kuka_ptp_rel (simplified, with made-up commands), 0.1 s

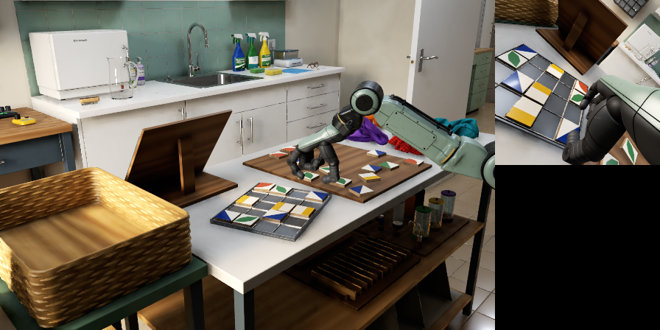R joints -41 3 118 -9 -85 13, 465 316 58, 0 1 -100, 90 43 0, 31, tips 22 21 130, 21 91 132, 8 52 89, -13 48 79. Torso joints 673. Base. Camera -402 1029 488, 82 -48 -32, -51 -86 -2

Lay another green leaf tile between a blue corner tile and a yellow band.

PTP_REL {A1 3.22, A2 -1.09, A3 1.34, A4 1.21, A5 -0.02, A6 -2.15}
GRIP(31.4)
